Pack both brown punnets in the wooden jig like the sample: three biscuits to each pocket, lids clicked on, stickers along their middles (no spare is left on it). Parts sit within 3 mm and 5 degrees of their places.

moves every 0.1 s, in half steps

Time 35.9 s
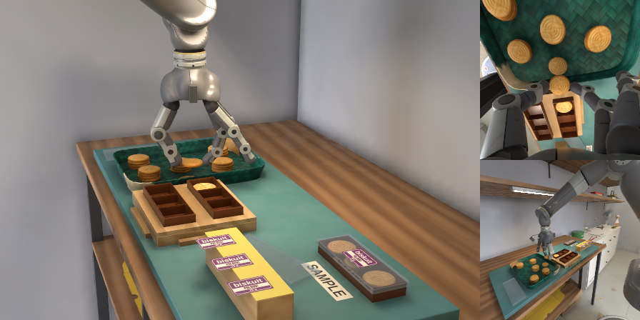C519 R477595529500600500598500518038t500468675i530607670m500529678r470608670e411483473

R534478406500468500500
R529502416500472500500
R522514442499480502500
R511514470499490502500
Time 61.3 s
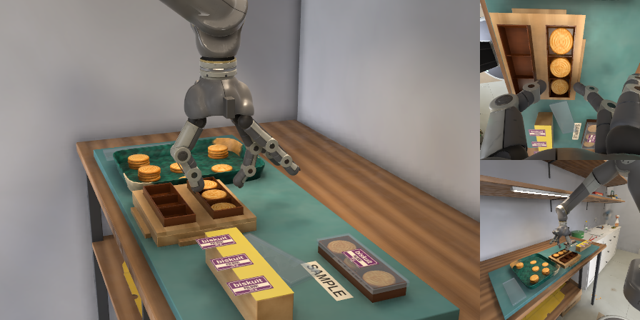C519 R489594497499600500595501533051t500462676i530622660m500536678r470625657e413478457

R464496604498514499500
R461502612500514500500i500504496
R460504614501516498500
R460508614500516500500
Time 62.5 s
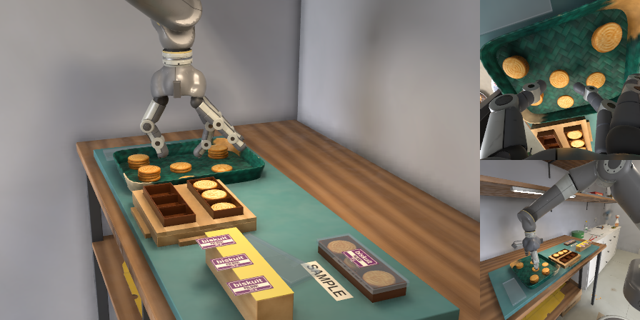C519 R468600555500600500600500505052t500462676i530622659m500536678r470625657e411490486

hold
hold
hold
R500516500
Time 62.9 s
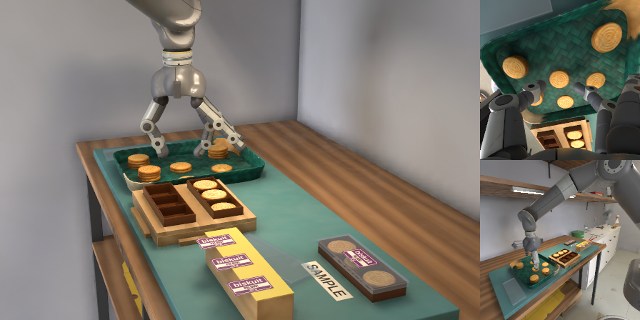C519 R468600555500600500600500505052t500462676i530622659m500536678r470625657e411490485

R499530497
R499534497499500502500
R500528500
R500516500
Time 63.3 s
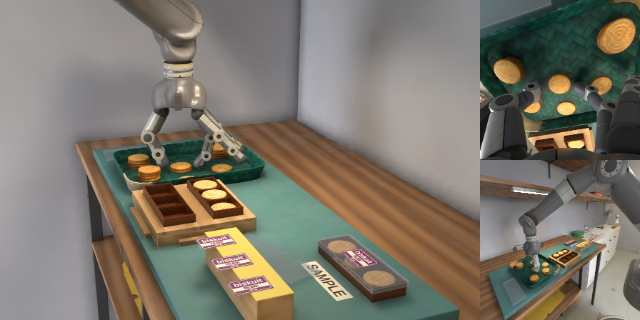C519 R468607555499600500600501505051t500462676i530622659m500536678r470625657e413492487

hold
hold
R500504500
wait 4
Rt500505500i500503497m500495500
hold
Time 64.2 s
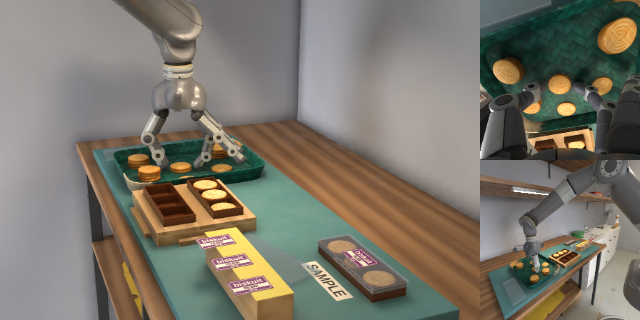C519 R468607555500600500600500505050t500462676i530622660m500536678r470625657e413492487

Rt500505500
Rt500505500m500495500
Rt500504500m500495500
Rt500502499i500503498m500496499r500499501
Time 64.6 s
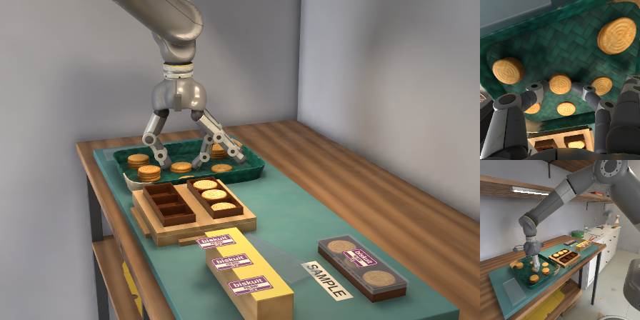C519 R468607555500600500600500505041t500468676i530621660m500532678r470625657e413492487

Rt500503499i500499501m500494498r500495504
Ri500496503r500493506
Rt500504499i500494505m500494499r500493506
Ri500494505r500492506
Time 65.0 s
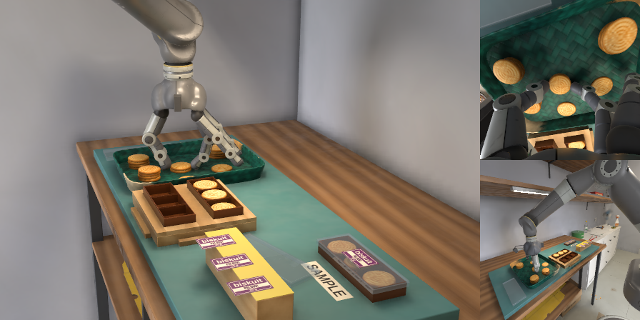C519 R468607555499600500600501505039t500468676i530618663m500530678r470618663e413492487

Ri500494505
Ri500496503
R502490496i500499501r500495503
R503468488500498500500
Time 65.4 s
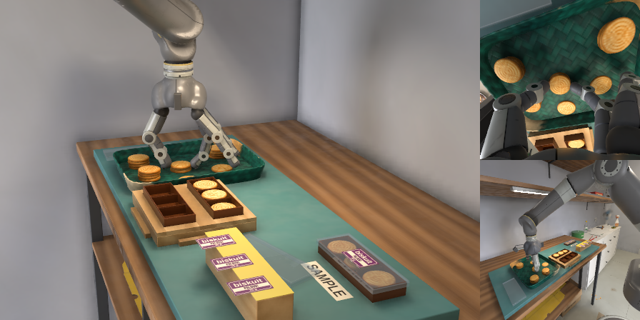C519 R468605554499600500600501505038t500468676i530613666m500530678r470610668e413492487

R514454465502494501500i500500499r500495503
R525454430500490500500r500496502
R535462404500486500500t500504499i500498501r500497502
R539474393500484500500i500494504
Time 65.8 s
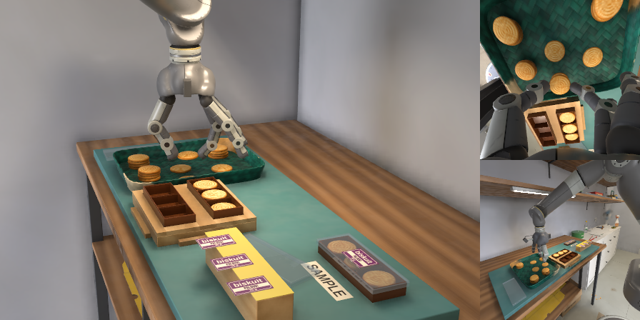C519 R473596541500600500599500512038t500468675i530612666m500529678r470606670e411485477

R542484387500484500500
R540490386500484500500
R540494386499484502500
R539500388497486501500
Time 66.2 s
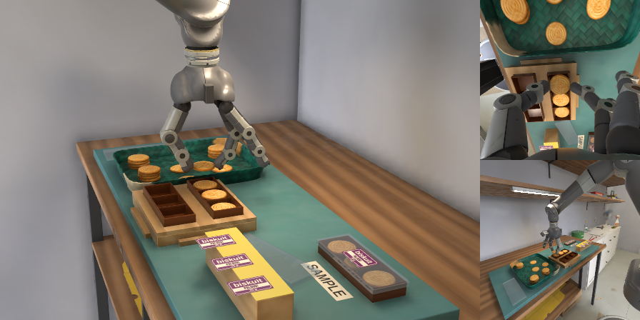C519 R484593513499600501597500526037t500469675i530607670m500529678r470606671e411480464

R540504391498486499500
R539508395500486500500
R533512412500488500500
R522516437498492499500
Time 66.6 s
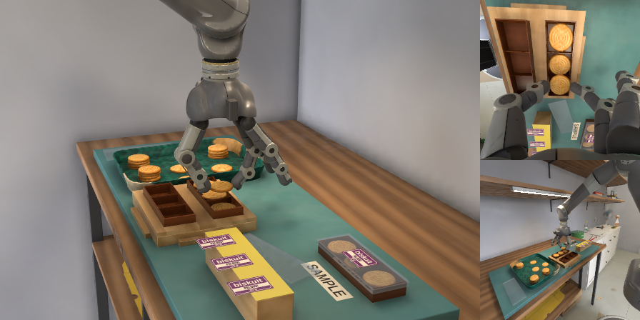C519 R491594493500600501594500535037t500469675i530607670m500529678r470606671e413478456

R510514467498496499500
hold
hold
hold
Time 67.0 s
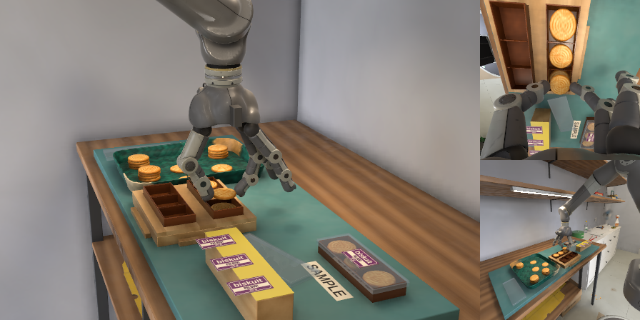C519 R493596489500600501593500537037t500469675i530607670m500529678r470606671e414479455

hold
hold
R500512500
R498520499
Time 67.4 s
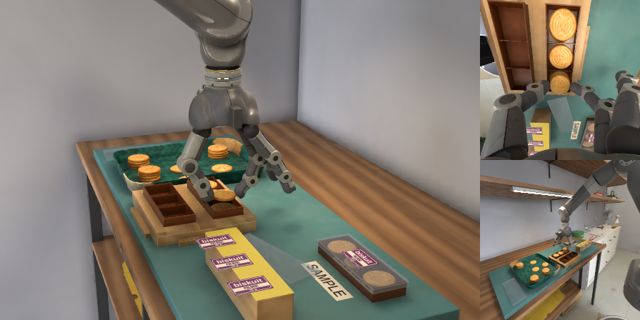C519 R493597489500600500593500537037t500469675i530607670m500529678r470606671e414479456

R498516499
hold
R500502500
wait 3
Rt500502500m500498500
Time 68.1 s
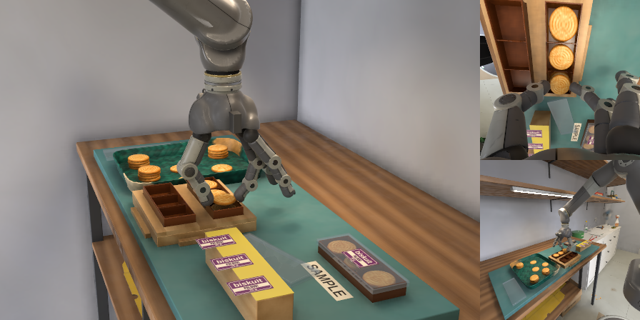C519 R492598489500600500593500537036t500469675i530607670m500529678r470606671e415479456

Rt500499500m500500501
Rt500498500m500501500
Rt500497500m500503500
Rt500496500m500504499
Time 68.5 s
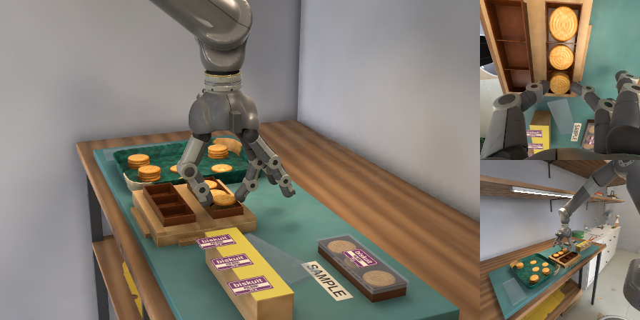C519 R493598489500600500593500537040t500467675i530607670m500531678r470606671e415479456

Rt500495500i500505497m500505500r500505497
Rt500495500i500511492m500504500r500512492
Ri500513490m500503500r500514490
Ri500511491r500512491
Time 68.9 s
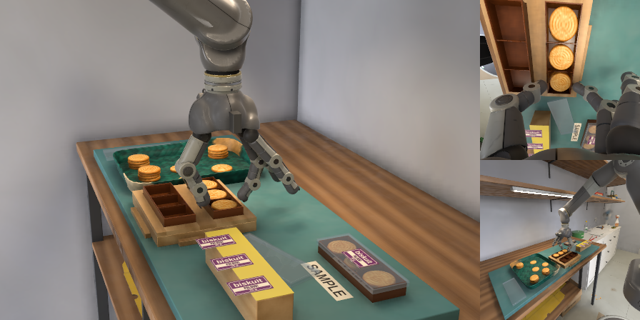C519 R493598489500600500593500537050t500462675i530616664m500535678r470616664e415479456

Ri500508494r500508493
R498494504497498501500i500505496
R494480508497496501500r500503498
R481476529500488500500
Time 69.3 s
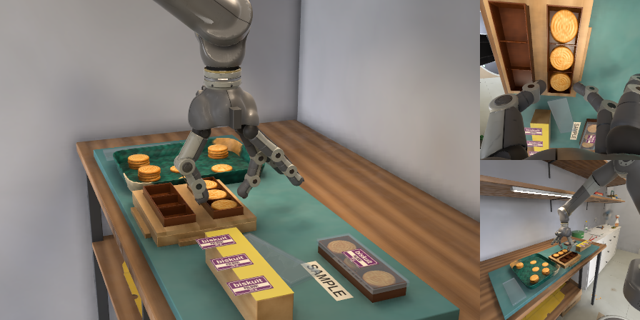C519 R492596490499600499593501538051t500462675i530623659m500536678r470623658e414479456

R461482553500476500500i500503497
R444492576500468500500
R436498589500462500500
R434500593500460500500
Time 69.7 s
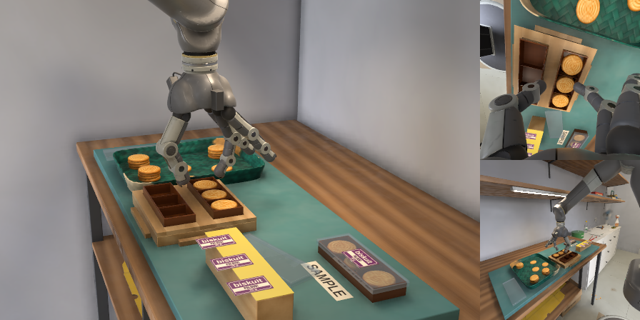C519 R481593505500600500581500558051t500462675i530622660m500536678r470624657e409477458

R431504594499460502500
R431510594499462502500i500504496
R434512593502460501500
R435514591502462501500
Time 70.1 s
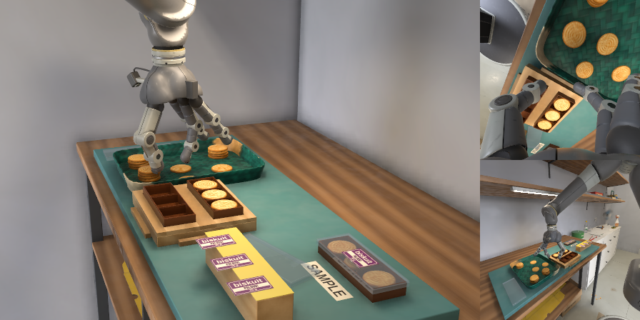C519 R465595526500600499560501580051t500462675i530622660m500536678r470624657e406478464

R437518586500464500500
R448522571500470500500
R466522546502480501500
R484518521502490501500
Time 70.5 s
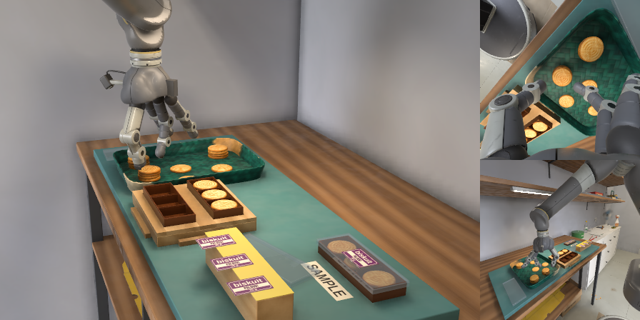C519 R454598540500600499541501591051t500462675i530622660m500536678r470624657e407480471

R496510509
hold
hold
hold
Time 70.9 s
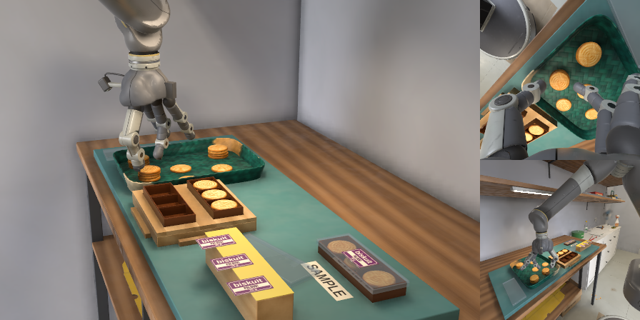C519 R453600542500600499539501592051t500462675i530622660m500536678r470624657e407481472

hold
hold
R501516498
R502530496503500499500
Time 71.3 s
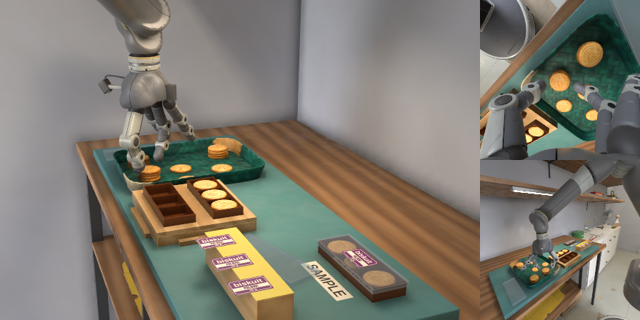C519 R453602542500600499539501592051t500462675i530622660m500536678r470624657e408481472

R501534498
R498526499
R498516499
hold
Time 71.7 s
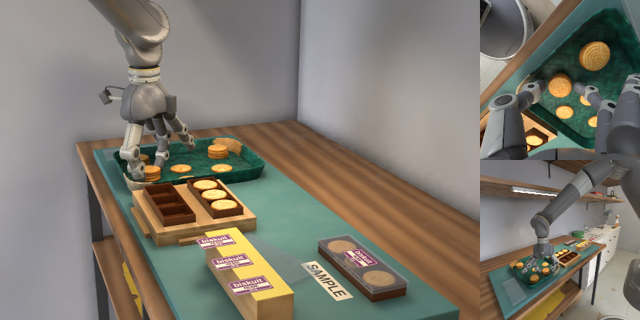C519 R453606542500600500539500592051t500462675i530622660m500536678r470624657e409482473

hold
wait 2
Rt500504500i500503497m500495500
hold
Rt500504500
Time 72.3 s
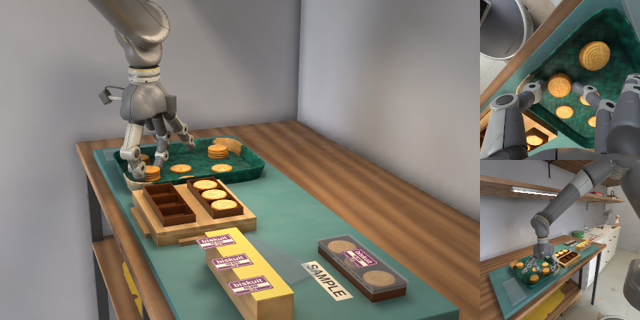C519 R453606542500600500539500592045t500464675i530621660m500532678r470624657e409482473

R500504500t500504500m500496500
Rt500504500m500495500
R500502500t500501500i500503497m500497500
Rt500502499i500500499m500495498r500494505
Ri500497502r500493506
Rt500504499i500497502m500494498r500492506
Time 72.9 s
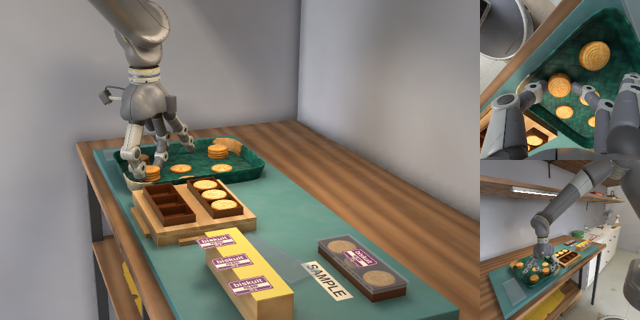C519 R453606542500600500539500592041t500466675i530617664m500530677r470620661e409482473

Ri500499501m500495499r500492506
Ri500501499r500492506
Rr500493505
R502490496500502500500r500493505
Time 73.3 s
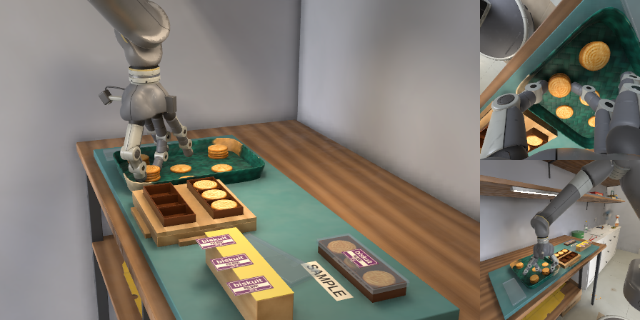C519 R453606542500600500539500592040t500466675i530614666m500530677r470611668e409482473

R501470492500504500500i500497502
R506454472500518500500i500495503r500496502
R516452439500538500500
R525460410500554500500i500496502
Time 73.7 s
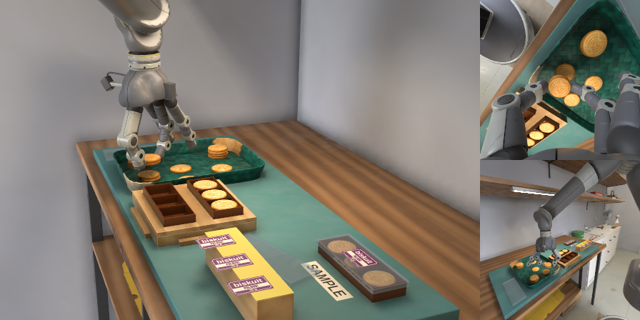C519 R455597535500600501553499585040t500466675i530609669m500530677r470605671e404478467

R527474396499562502500i500496502
R528490399497562501500
R527500405497560501500
R521508419499548502500
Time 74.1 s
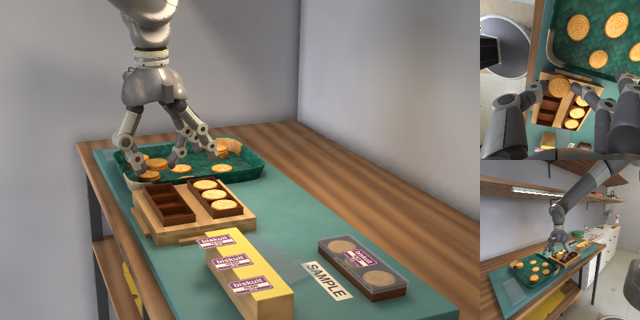C519 R462594513500600500586500552040t500467675i530606670m500529677r470605671e399473457

R514512445500532500500
R509512469498518499500
R503508488498508499500
hold
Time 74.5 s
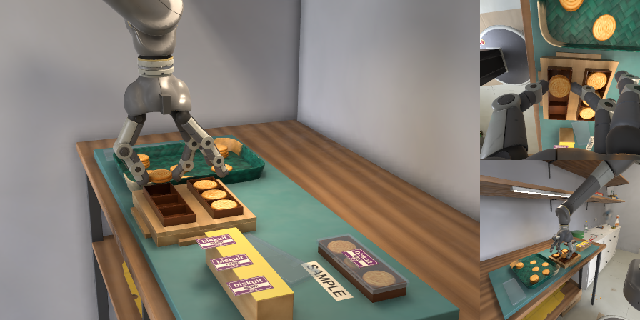C519 R464595505500600500593500536039t500467675i530606670m500529677r470605671e398472455

hold
hold
hold
R499514502
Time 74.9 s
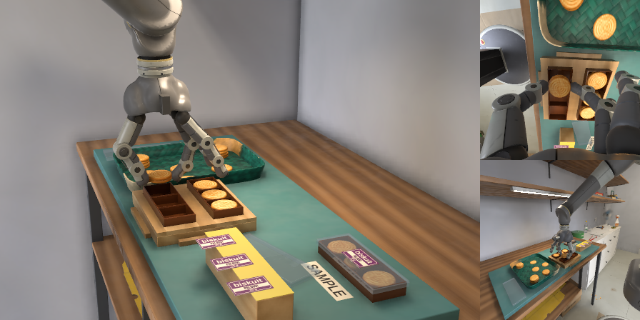C519 R464595505500600500593500536039t500467675i530606670m500529677r470605671e398472455

R499524502499498502500
R500518500
R500508500
hold
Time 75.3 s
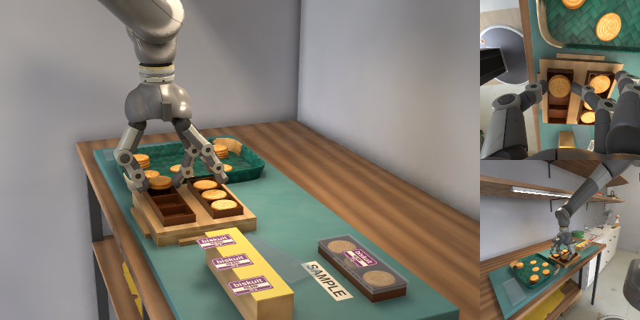C519 R464599505499600499593501537039t500467675i530606670m500529677r470605671e400473457

hold
hold
hold
Rt500502500m500498500
Rt500501500m500499500
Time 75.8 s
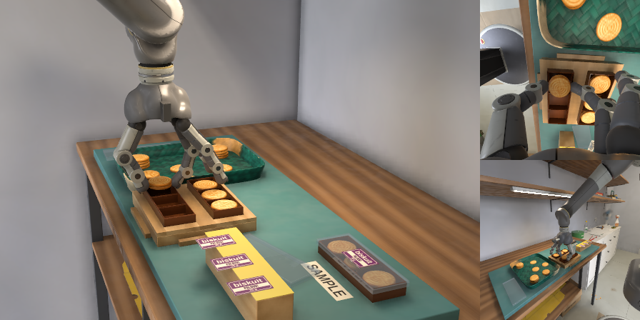C519 R464599505499600500593501537040t500467675i530606670m500530677r470605671e400473457

Rt500499500m500501500
Rt500497500m500502500
Rt500496500m500504500
Rt500496500
